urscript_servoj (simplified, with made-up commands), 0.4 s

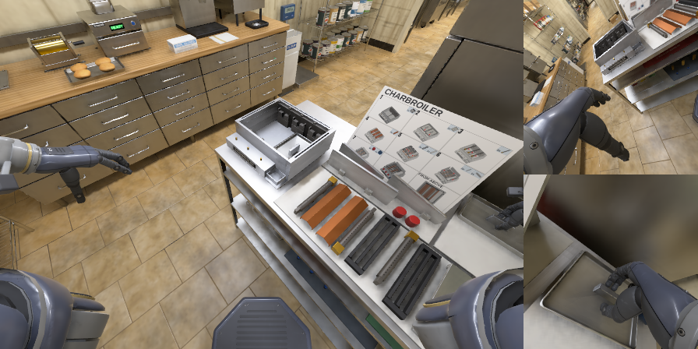R joints 77 63 -47 27 47 -46 -11, 384 -793 37, 1 0 -100, 64 -77 1, 32, tips 15 23 124, 23 71 125, 6 70 125, -10 40 66, -22 39 59. L joints 87 63 -55 97 89 -96 -38, 400 399 236, 0 -1 -100, -76 64 -1, 96, tips 15 12 123, 21 -106 124, 4 -106 125, -13 -107 122, -28 -104 102. Torso joints 674. Base. Head 0 52. Camera 108 -1 648, 61 0 -79, 0 -100 0
right: servoj([1.3411, 1.1034, -0.8122, 0.4641, 0.8282, -0.7978, -0.1855])
right: rq_move(169)
right: set_thumb([0.015, 0.023, 0.124])
right: set_index([0.023, 0.071, 0.125])
right: set_middle([0.006, 0.070, 0.125])
right: set_ring([-0.010, 0.040, 0.066])
right: set_little([-0.022, 0.039, 0.059])
left: servoj([1.5212, 1.0927, -0.9632, 1.6983, 1.5470, -1.6776, -0.6607])
left: rq_move(0)
left: set_thumb([0.015, 0.012, 0.123])
left: set_index([0.021, -0.106, 0.124])
left: set_middle([0.004, -0.106, 0.125])
left: set_ring([-0.013, -0.107, 0.122])
left: set_little([-0.028, -0.104, 0.102])
set_torso([0.674])
set_base([0.000, 0.000, 0.0000])
set_head([-0.0004, 0.9077])

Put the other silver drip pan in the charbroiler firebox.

right: rq_move(205)
right: set_thumb([0.015, 0.031, 0.124])
right: set_index([0.023, 0.064, 0.125])
right: set_middle([0.006, 0.063, 0.125])
right: set_ring([-0.010, 0.040, 0.065])
right: set_little([-0.021, 0.039, 0.059])
set_base([0.000, 0.000, 0.0003])
